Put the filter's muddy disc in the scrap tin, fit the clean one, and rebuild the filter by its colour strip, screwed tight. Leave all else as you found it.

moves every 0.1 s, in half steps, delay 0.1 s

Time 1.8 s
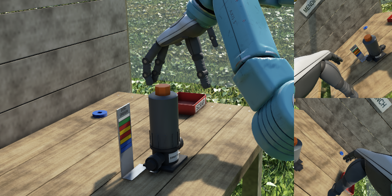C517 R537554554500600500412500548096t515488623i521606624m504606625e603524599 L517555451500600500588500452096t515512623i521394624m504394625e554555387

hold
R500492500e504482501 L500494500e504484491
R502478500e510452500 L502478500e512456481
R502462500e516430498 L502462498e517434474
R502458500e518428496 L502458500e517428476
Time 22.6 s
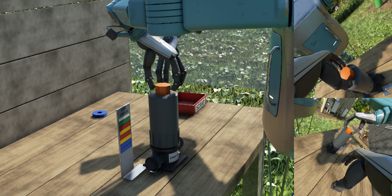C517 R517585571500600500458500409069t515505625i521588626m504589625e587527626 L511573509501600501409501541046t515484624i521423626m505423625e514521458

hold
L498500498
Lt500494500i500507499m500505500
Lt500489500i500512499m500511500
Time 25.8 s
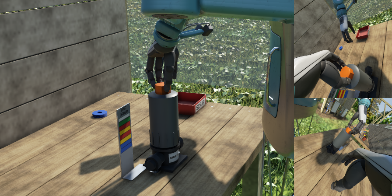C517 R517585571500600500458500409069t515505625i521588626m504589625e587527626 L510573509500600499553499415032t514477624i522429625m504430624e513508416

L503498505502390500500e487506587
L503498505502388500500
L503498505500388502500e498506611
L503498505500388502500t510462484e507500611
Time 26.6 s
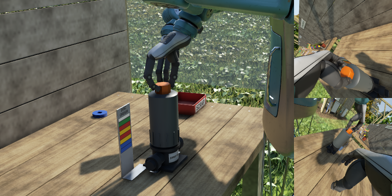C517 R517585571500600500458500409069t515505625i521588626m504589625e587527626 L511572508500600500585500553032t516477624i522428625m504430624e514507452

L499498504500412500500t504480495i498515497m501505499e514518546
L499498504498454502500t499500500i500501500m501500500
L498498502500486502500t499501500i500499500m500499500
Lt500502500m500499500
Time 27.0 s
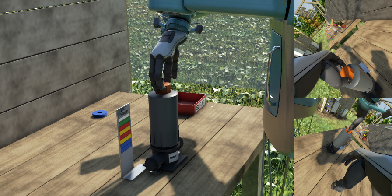C517 R517585571500600500458500409069t515505625i521588626m504589625e587527626 L511572509500600499548501588035t516478624i522427626m504429625e516512462

Lt500502500i500499500m500498500
L498500502t500502500i500498500m500498500
Lt500503499i500496499m500496499
hold
L500500500500524500500t500505500i500497500m500496500
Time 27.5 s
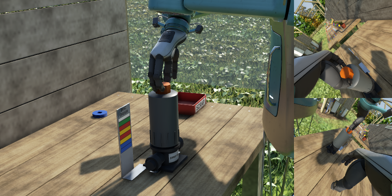C517 R517585571500600500458500409069t515505625i521588626m504589625e587527626 L511572509500600500548500588041t516481624i522424626m504426625e516512462

L500500500500566500500t500503501i499500501m500498501
L500500498500598500500i499501500e484486446
L500500498500610500500t500499501
L500500500500612500500t500499500
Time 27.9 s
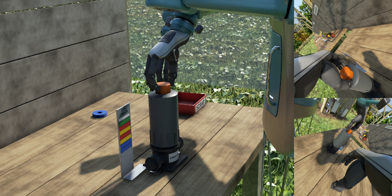C517 R517585571500600500458500409069t515505625i521588626m504589625e587527626 L511572509500600500579500562048t516485624i522422626m504423625e514510456

L500500500500612500500
L502500500500610500500
L502500500498610500500
L500500500498610500500t499500500e503492397
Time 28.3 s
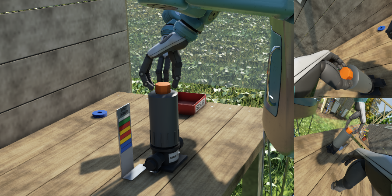C517 R517585571500600500458500409069t515505625i521588626m504589625e587527626 L511572509500600500599500486046t516484624i521423625m504423625e512507438

L500500498500612498500
L500500498500604498500
L498500498500592498500e511492450
L498502500500582498500
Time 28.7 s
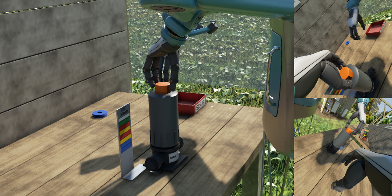C517 R517585571500600500458500409069t515505625i521588626m504589625e587527626 L511572509500600499559499419046t515484624i521423625m504423625e513506419

L498500500500578500500
L498500500500574500500
L498500500500572500500e495526503
L498500500500578498500
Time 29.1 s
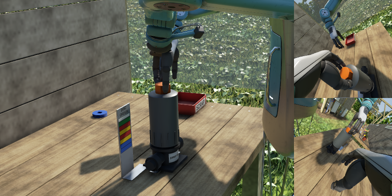C517 R517585571500600500458500409069t515505625i521588626m504589625e587527626 L511572509500600499507499400046t515484624i521423625m504423625e514505416

L500500500500586498500
L502502500502594498500
L502500502500604500500e488540572
L500500502500610500500
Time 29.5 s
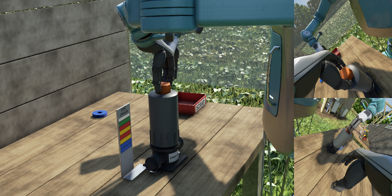C517 R517585571500600500458500409069t515505625i521588626m504589625e587527626 L511572509500600499449500414046t515484624i521423625m504423625e512517421

L500500502500612500500e497512605
L500500500500612500500
L500500500498612502500
L500500500498612502500e519492604
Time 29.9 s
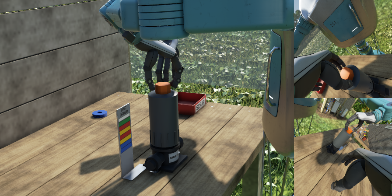C517 R517585571500600500458500409069t515505625i521588626m504589625e587527626 L511572509501600501403501476046t515484624i521423625m504423625e511520441

L498500500498612502500
L498500500498600502500
L498500498498560502500
L498500498
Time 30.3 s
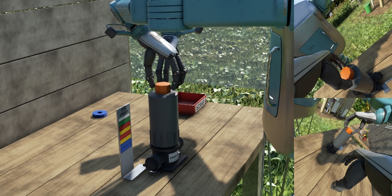C517 R517585571500600500458500409069t515505625i521588626m504589625e587527626 L511572509501600501414501551046t515484624i521423625m504423625e515520460

hold
Lt500496500i500503500m500503500
Lt500490500i500509500m500509500
Lt500498500i500501500m501500500
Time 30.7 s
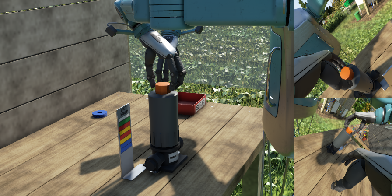C517 R517585571500600500458500409069t515505625i521588626m504589625e587527626 L511572509501600500419500558045t515483624i521423625m504423625e516519462

Lt501488498i500506499m500503499
Lt502475493i499514497m500505498
Lt504461485i499523493m500512496
Lt504463486i499523493
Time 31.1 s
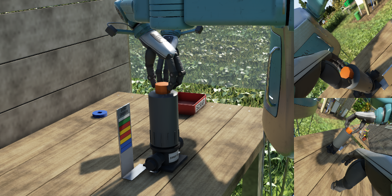C517 R517585571500600500458500409069t515505625i521588626m504589625e587527626 L511572509500600500419500558035t515478624i521428625m504428624e516519462

Lt505462485i499526492m501511497
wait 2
Lt505462485
hold
L502500498500468500500e493496479
L502500498500426502500
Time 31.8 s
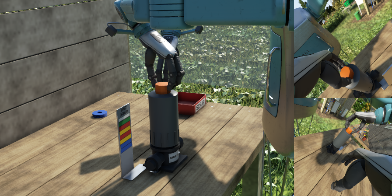C517 R517585571500600500458500409069t515505625i521588626m504589625e587527626 L511572509500600500419500558033t515477624i522429625m504430624e516519462

L502500498500398500500e478506421
L502500498500388500500
L502500500500386500500e482502393
L502500500502386500500
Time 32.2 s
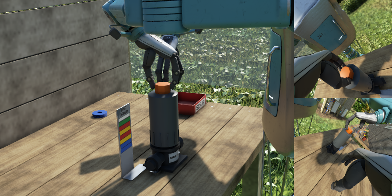C517 R517585571500600500458500409069t515505625i521588626m504589625e587527626 L510572509499600500400499499033t513477624i522429625m504430624e512520448

L504500499502386500500e497490388
L504500499502386500500
L504500499502392500500e510468410
L504500501502402500500e514446433
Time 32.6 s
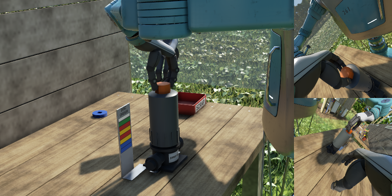C517 R517585571500600500458500409069t515505625i521588626m504589625e587527626 L510572509499600499432499427033t513477624i522429625m504430624e511518426

L504500501502412500500t508461485e515424460
L504500501502422500500
L504500501502430500500
L504500501500434498500
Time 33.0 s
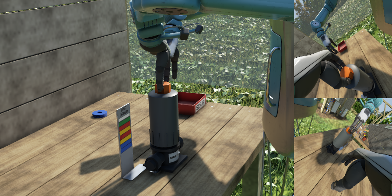C517 R517585571500600500458500409069t515505625i521588626m504589625e587527626 L510572509499600500490499401033t513477624i522429625m504430624e514505417

L506502501500434498500e503484503
Re500500500 L504500501502428500500e492530500
L504500501502422500500
L503500503502410500500
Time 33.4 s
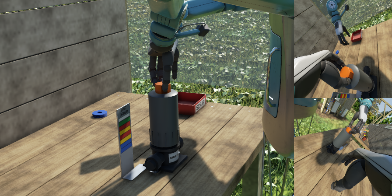C517 R517585571500600500458500409069t515505625i521588626m504589625e587528626 L510572509500600499537499407033t513477624i522429625m504430624e515500417

L503500505502396502500
L503498503502388502500e490500592
L503498503500388500500t509461484m500511496
L501498504500388500500
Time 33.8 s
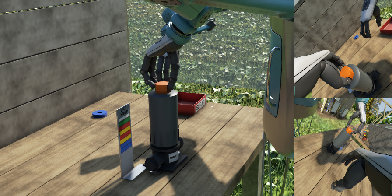C517 R517585571500600500458500409069t515505625i521588626m504589625e587527626 L510572509500600500589500454033t513477624i522429625m504430624e512503429

L501498504500388502500e507514605
L501500504500388502500e514510599
L501498506500386502500e513532583
L499498504500386502500
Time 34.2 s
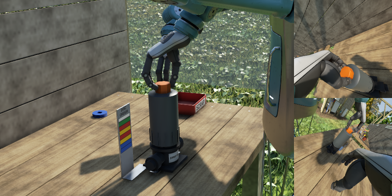C517 R517585571500600500458500409069t515505625i521588626m504589625e587527626 L511572509500600500595500531033t515477624i522428625m504430624e513505450

L498498502500390500500t506467488i499523493m500509497e516532560
L498498502500424500500t503485497i499510498m500504499
L498500502500466502500t500501500i500499500m500499500
Lt500501500
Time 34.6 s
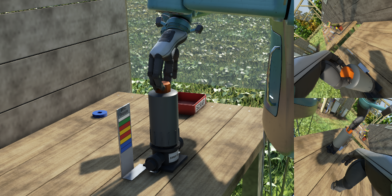C517 R517585571500600500458500409069t515505625i521588626m504589625e587527626 L511572509501600500551500586033t515477624i522428625m503430624e516511461

Lt500502500i500499500m500498500
Lt500502500i500498500m500498500
Lt501504500i500496500m500496500
Lt501504500i500496500m501495500
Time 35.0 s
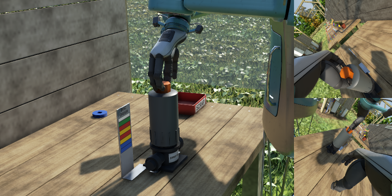C517 R517585571500600500458500409069t515505625i521588626m504589625e587527626 L511572509500600500548500588039t514480624i521425626m503427625e516512462

L500500500500502500500t501502500
L500500500500536500500t500502500e497480488
L500500500500578498500i500501500e487488462
L500498500500604500500t500501500
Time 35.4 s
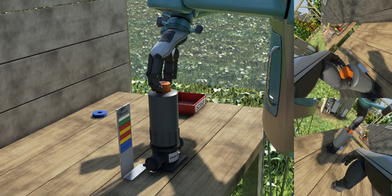C517 R517585571500600500458500409069t515505625i521588626m504589625e587527626 L511572509500600500563500578046t515483624i521422626m504423625e516510461

L502500500500610500500
L500500500500612500500
L500500500500612500500
L500500498500610500500
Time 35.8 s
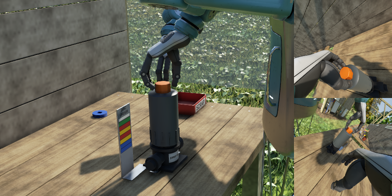C517 R517585571500600500458500409069t515505625i521588626m504589625e587527626 L511572509500600500600500509046t515484624i521423626m504422625e513507447

L502500498500610500500e499494394
L500500500498610498500
L500500500498610498500e510498410
L498500498500602498500
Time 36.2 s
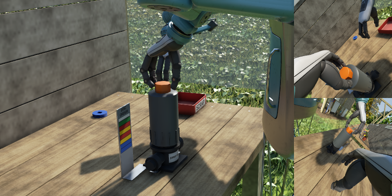C517 R517585571500600500458500409069t515505625i521588626m504589625e587528626 L511572509500600499576499435046t515484624i521423626m504422625e512506426

L500500498502588498500e512488454
L498500500502580498500
L496500501500576500500
L496502501500574500500
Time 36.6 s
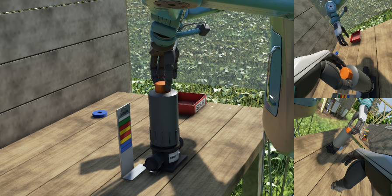C517 R517585571500600500458500409069t515505625i521588626m504589625e587527626 L511572509500600499522499403046t515484624i521423626m504422625e514504416

L498500500500574500500
L500500500500580500500
L502500500500588500500e487554534
L500500500500598500500
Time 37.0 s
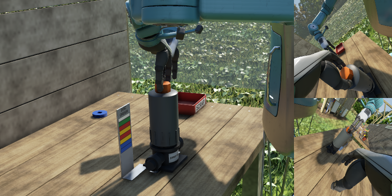C517 R517585571500600500458500409069t515505625i521588626m504589625e587527626 L511572509500600499468499405046t515484624i521423626m504422625e513512417

L500500502500606500500e489534578
L500500502500610500500
L502500502500612500500
L500500500498612500500e507502611
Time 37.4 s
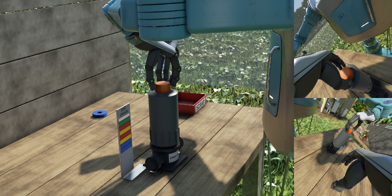C517 R517585571500600500458500409069t515505625i521588626m504589625e587527626 L511572509500600501412500453046t515484624i521423626m504422625e511520432

L500500500498612500500
L498500500498612502500e521488602
L500500500498612502500
L498500500498588502500
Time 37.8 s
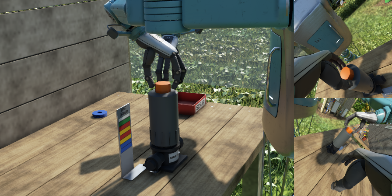C517 R517585571500600500458500409069t515505625i521588626m504589625e587527626 L511572509501600501405501531046t515484624i521423626m504422625e513520454

L498500498498546502500
L498500498
hold
L500500500498500502500t500494500i500506500m500505501
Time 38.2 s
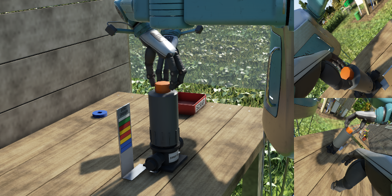C517 R517585571500600500458500409069t515505625i521588626m504589625e587527626 L511572509501600501419500558046t515484624i521423626m504422625e516519462

Lt500489500i500511500m500510501
Lt500492500i500508500m500508500
Lt501490498i499505499m500501499
Lt502475493i499514496m500503498
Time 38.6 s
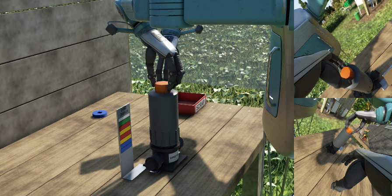C517 R517585571500600500458500409069t515505625i521588626m504589625e587527626 L511572509500600500419500558036t515480625i522428626m504430626e516519462

Lt504462485i499523491m500508496
Li499524492
Lt505461484i499528490m500512496
Lt505462485
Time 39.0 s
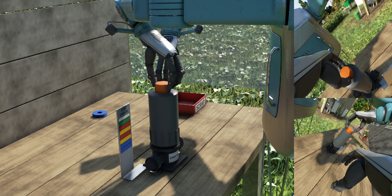C517 R517585571500600500458500409069t515505625i521588626m504589625e587527626 L510572509500600500419500558033t515477624i522428625m504430624e516519462

hold
Lt505461485
L502500498500492500500
L502500498500456500500e490500474
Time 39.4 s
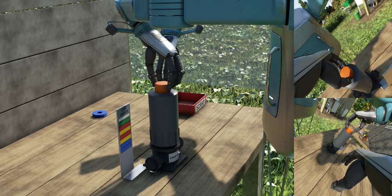C517 R517585571500600500458500409069t515505625i521588626m504589625e587527626 L511572509500600500418500558032t515477624i523429625m504431624e516519462

L502500498500416500500
L502500498502394500500e476506419
L502500498502390500500
L502500500502388500500e484502393
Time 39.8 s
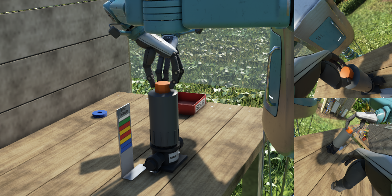C517 R517585571500600500458500409069t515505625i521588626m504589625e587527626 L510572509499600500400499503032t513477624i524430625m503431624e513520452

L502500500500388498500t508460484m501510497
L502500500502388498500e499488394
L504500499502388500500
L504500499502390500500
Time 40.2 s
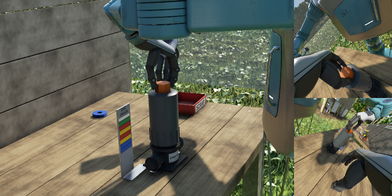C517 R517585571500600500458500409069t515505625i521588626m504589625e587527626 L510572509499600499428499431032t513477624i524429625m504431624e511519430

L504500499502396500500e516438435
L504500501502408500500t510460484
L504500501502422500500e516416490
L504500501502430498500
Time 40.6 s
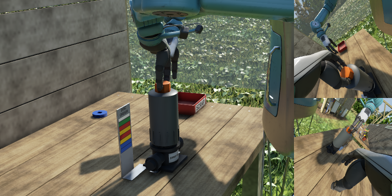C517 R517585571500600500458500409069t515505625i521588626m504589625e587527626 L510571509499600499490499401032t513477624i524430625m504431624e513507417

L506502501502432498500e507468503
Re500504500 L506502501502430500500e495524495
L507500503502426500500e487550499
L505500503502416500500
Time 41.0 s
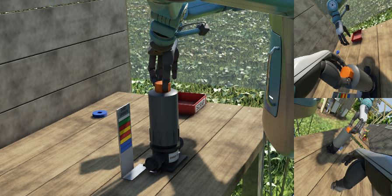C517 R517585571500600500458500409069t515505625i521588626m504589625e587527626 L510571509500600499538499407032t513477624i524429625m504431624e515501417

L505500503502402500500
L505498503502392500500
L503498505502390502500t510460484i496528490
L503498505500390502500e498500611
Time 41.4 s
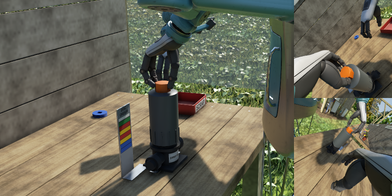C517 R517585571500600500458500409069t515505625i521588626m504589625e587528626 L510571508501600500589499454032t514477624i524429625m504431624e512506426

L503498505500388502500
L501498506500388502500e511504602
L501500504502390502500e522484596
L501498504500390502500e518512580
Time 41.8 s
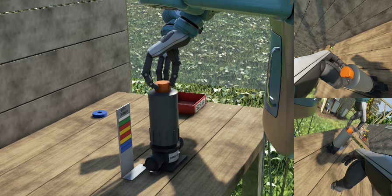C517 R517585571500600500458500409069t515505625i521588626m504589625e587528626 L511571508501600500595499531032t516477624i520428625m503431624e512507447

L499498504500390502500
L499500504500416500500
L500500502500458500500e507506521
L502500500t502461484i500529490m501508498
